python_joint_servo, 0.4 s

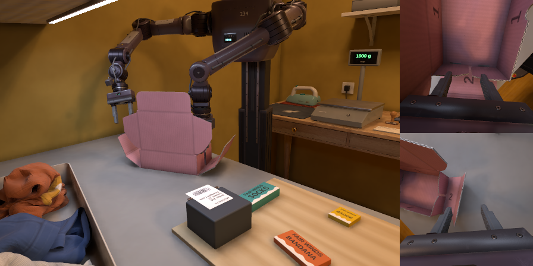R joints 92 71 -118 91 -42 10 88, 521 -363 169, 28 30 -91, 44 -89 -16, 58. L joints 80 6 -114 70 -63 -2 75, 488 9 86, 1 0 -100, -99 -15 -1, 58. Torso joints 861. Base. Camera 1333 520 442, -81 -50 -29, -52 86 -4
right.servo_j([1.606, 1.234, -2.058, 1.593, -0.732, 0.182, 1.534])
right.gripper.move(0.058)
left.servo_j([1.393, 0.100, -1.990, 1.214, -1.098, -0.030, 1.302])
left.gripper.move(0.058)
torso.move(0.861)
base.move(0.000, 0.000, 0.000)

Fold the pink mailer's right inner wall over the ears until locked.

right.servo_j([1.502, 1.155, -2.040, 1.459, -0.630, 0.131, 1.763])
left.servo_j([1.382, 0.095, -1.995, 1.199, -1.090, -0.025, 1.292])
